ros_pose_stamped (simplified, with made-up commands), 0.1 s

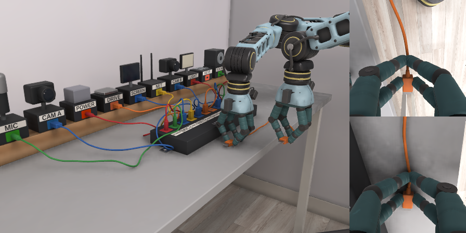R 562 0 15, 0 0 -100, -58 82 0, 0, tips 18 -3 130, 19 7 131, -19 13 130, -19 -13 130. L 461 109 62, 0 0 -100, -55 83 0, 0, tips 19 2 131, 19 -7 132, -19 -13 131, -19 13 131. Base. Camera 887 817 369, -17 -93 -32, -98 18 0
right_pose: {position: {x: 0.5623, y: -0.0004, z: 0.0150}, orientation: {x: 0.303, y: -0.953, z: 0.001, w: 0.001}}
right_gripper: {position: 0.0000}
right_thumb: {thumb_x: 0.0184, thumb_y: -0.0027, thumb_z: 0.1304}
right_index: {index_x: 0.0186, index_y: 0.0070, index_z: 0.1313}
right_middle: {middle_x: -0.0186, middle_y: 0.0132, middle_z: 0.1303}
right_ring: {ring_x: -0.0186, ring_y: -0.0129, ring_z: 0.1303}
left_pose: {position: {x: 0.4610, y: 0.1095, z: 0.0617}, orientation: {x: -0.287, y: 0.958, z: 0.001, w: 0.000}}
left_gripper: {position: 0.0000}
left_thumb: {thumb_x: 0.0186, thumb_y: 0.0024, thumb_z: 0.1312}
left_index: {index_x: 0.0186, index_y: -0.0069, index_z: 0.1316}
left_middle: {middle_x: -0.0186, middle_y: -0.0128, middle_z: 0.1308}
left_ring: {ring_x: -0.0186, ring_y: 0.0131, ring_z: 0.1309}
base: {forward: 0.0000, left: 0.0000, turn_left: 0.000}

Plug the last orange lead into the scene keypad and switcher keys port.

right_pose: {position: {x: 0.5626, y: -0.0009, z: 0.0133}, orientation: {x: 0.303, y: -0.953, z: 0.001, w: 0.000}}
right_thumb: {thumb_x: 0.0184, thumb_y: 0.0293, thumb_z: 0.1054}
right_index: {index_x: 0.0186, index_y: -0.0380, index_z: 0.0883}
right_middle: {middle_x: -0.0186, middle_y: -0.0313, middle_z: 0.0924}
right_ring: {ring_x: -0.0186, ring_y: 0.0309, ring_z: 0.0926}
left_pose: {position: {x: 0.4613, y: 0.1092, z: 0.0617}, orientation: {x: -0.287, y: 0.958, z: 0.001, w: 0.000}}
left_thumb: {thumb_x: 0.0189, thumb_y: -0.0317, thumb_z: 0.1038}
left_index: {index_x: 0.0186, index_y: 0.0383, index_z: 0.0884}
left_middle: {middle_x: -0.0186, middle_y: 0.0327, middle_z: 0.0922}
left_ring: {ring_x: -0.0186, ring_y: -0.0326, ring_z: 0.0922}
base: {forward: -0.0001, left: 0.0000, turn_left: 0.000}
